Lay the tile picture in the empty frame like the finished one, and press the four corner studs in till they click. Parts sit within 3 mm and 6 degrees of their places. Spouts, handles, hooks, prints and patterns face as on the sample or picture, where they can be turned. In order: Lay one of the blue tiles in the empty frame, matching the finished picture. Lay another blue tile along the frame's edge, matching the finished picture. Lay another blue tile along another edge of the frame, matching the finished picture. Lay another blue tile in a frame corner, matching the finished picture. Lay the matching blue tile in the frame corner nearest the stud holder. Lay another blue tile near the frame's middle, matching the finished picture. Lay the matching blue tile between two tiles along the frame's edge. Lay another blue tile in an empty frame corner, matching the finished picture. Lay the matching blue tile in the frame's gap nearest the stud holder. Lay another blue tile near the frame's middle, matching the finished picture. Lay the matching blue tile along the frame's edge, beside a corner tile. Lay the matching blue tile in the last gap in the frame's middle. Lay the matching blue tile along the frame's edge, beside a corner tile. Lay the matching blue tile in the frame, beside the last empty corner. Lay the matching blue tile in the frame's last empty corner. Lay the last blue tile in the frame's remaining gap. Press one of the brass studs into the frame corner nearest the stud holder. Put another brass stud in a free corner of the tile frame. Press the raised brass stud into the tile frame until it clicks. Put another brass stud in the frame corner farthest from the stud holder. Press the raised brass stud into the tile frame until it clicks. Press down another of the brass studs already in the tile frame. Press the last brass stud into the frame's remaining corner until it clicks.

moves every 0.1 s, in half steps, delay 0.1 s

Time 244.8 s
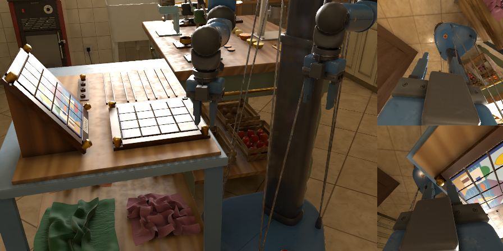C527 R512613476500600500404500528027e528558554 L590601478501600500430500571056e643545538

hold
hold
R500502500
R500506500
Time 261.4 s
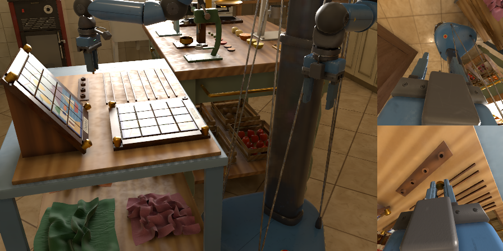C527 R415609581500600501528499596020e499554577 L590601478501600500430500571056e643545538

R609502439
R608502440
R608502440
R608502438
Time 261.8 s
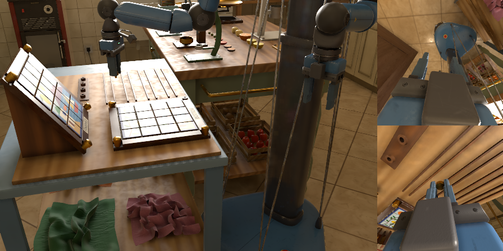C527 R439609568500600501528499596020e522560575 L590601478501600500430500571056e643545538

R608500438
R609500439
R609502439
R608502440497502500500
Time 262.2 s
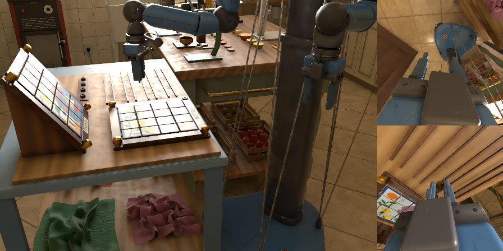C527 R463609555500600501528499596020e541560579 L590601478501600500430500571056e643545538

R606502439
R606506439
R598510445
R583512454
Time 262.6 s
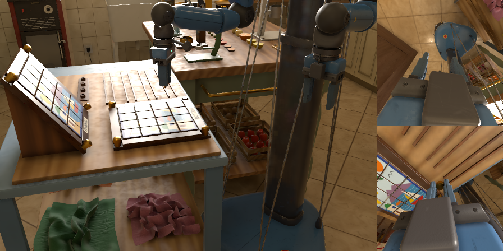C527 R487610542499600501529500596020e551558591 L590601478501600500430500571056e643545538

R558512464
R533510478
R514506489
R505504496
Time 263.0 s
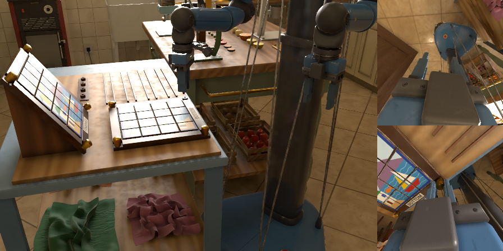C527 R498612536500600500529500596020e550557596 L590601478501600500430500571056e643545538

hold
hold
hold
R499504498
R500508497
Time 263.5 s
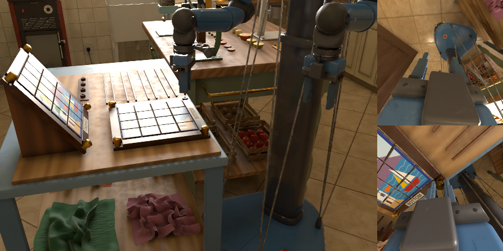C527 R498612535500600500529500596020e550557596 L590601478500600500430500571056e643545538

R502510499
R500510500
R500512500
R500514500
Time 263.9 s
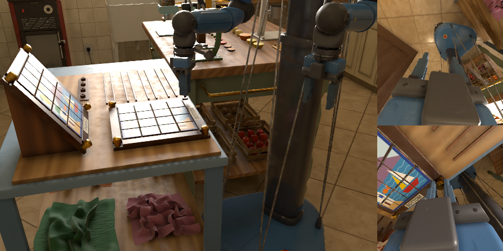C527 R498615535500600500529500596020e550557596 L590601478501600500430500571056e643545538

R500516500
R500518500
R500518500
R500522500
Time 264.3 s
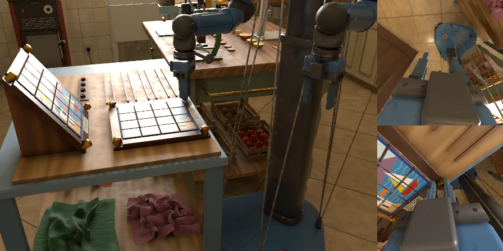C527 R498617535500600500529500596020e550557596 L590600478500600500430500571056e643544538

R500526500
R500528500
hold
hold
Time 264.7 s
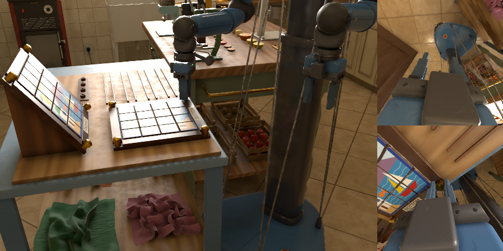C527 R498619535499600500529500596021e550557596 L591601478500600500430500571056e643544538

hold
R500506500
R500496500
R500492500
hold
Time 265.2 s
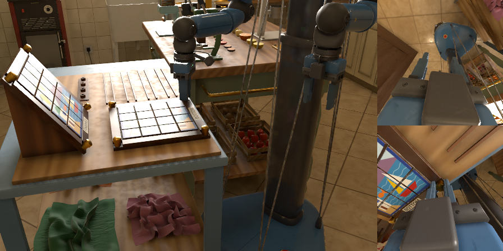C527 R498619535500600500529500596020e550557596 L590601478501600500430500571056e643545538

hold
hold
R500492500500500500540
R500492500500500500540
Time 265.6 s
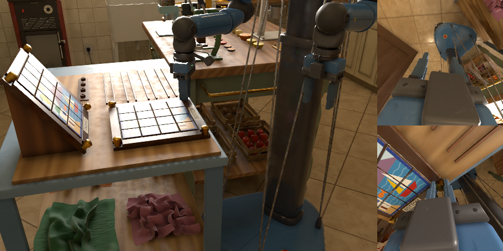C527 R498619535500600500529500596020e550557596 L590600478501600500430500571056e643545538

R500494500500500500540
R502494499500500500540
R502496499500500500540
R501500502500500500540
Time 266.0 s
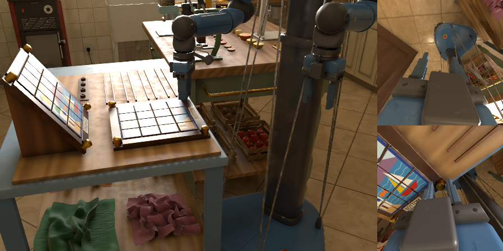C527 R498617535500600500529500596047e550557596 L590600478501600500430500571056e643545538

R500502500500500500540
hold
R500500500
hold
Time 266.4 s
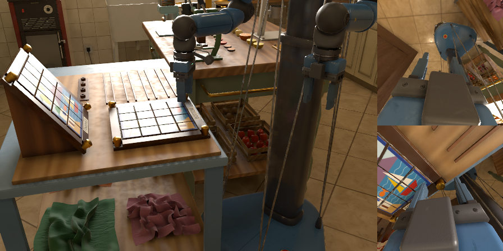C527 R498618535500600500529500596083e550557596 L590601478501600500430500571056e643545538

hold
hold
R500496500
R500490500
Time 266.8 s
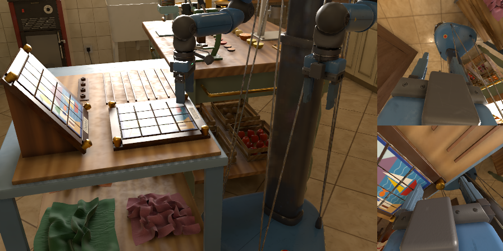C527 R498617535500600500529500596094e550557596 L590601478500600500430500571056e643545538

R500482500
R500474500
R501472504
R506478511
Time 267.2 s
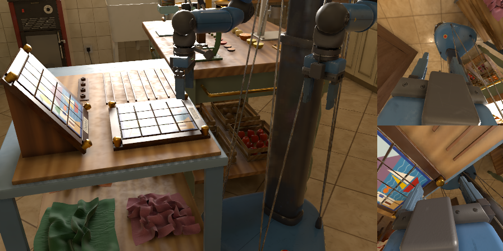C527 R498612535500600500529500596094e550557596 L590601478501600500430500571056e643545538

R517484530
R529488553
R537490570
R540490575
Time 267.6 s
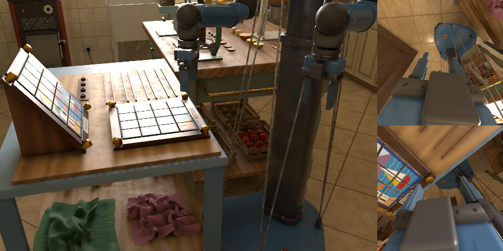C527 R504609546500600500529500596094e560553603 L590601478501600500430500571056e643545538

R532492561
R519496536
R509498516
hold
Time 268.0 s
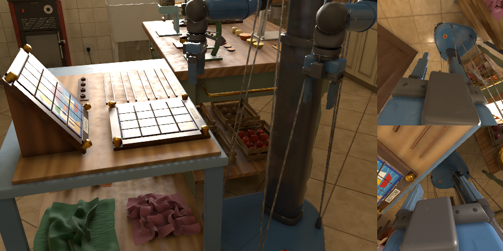C527 R509608555500600500529500596094e569547607 L590601478500600500430500571056e643545538

hold
hold
hold
hold
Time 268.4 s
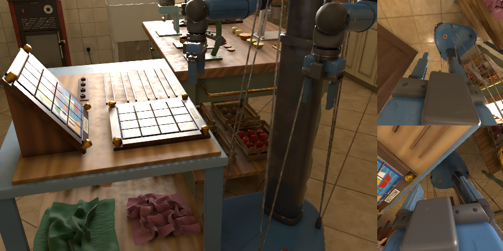C527 R509608555500600500529500596094e569547607 L590601478501600500430500571056e643545538

hold
hold
hold
hold
hold
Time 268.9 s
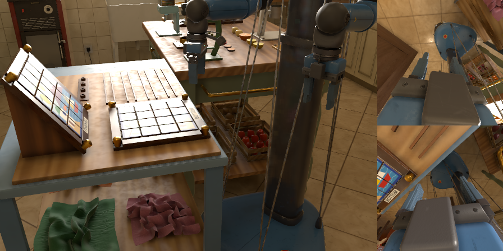C527 R509608555500600500529500596094e569547607 L590601478500600500430500571056e643545538

hold
hold
hold
hold
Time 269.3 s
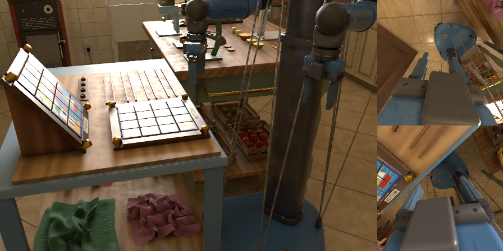C527 R509608555500600500529500596094e569547607 L590601478500600500430500571056e643545538

hold
hold
hold
hold
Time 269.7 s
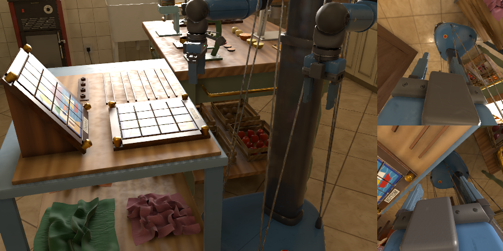C527 R509608555500600500529500596094e569547607 L590601478501600500430500571056e643545538

done
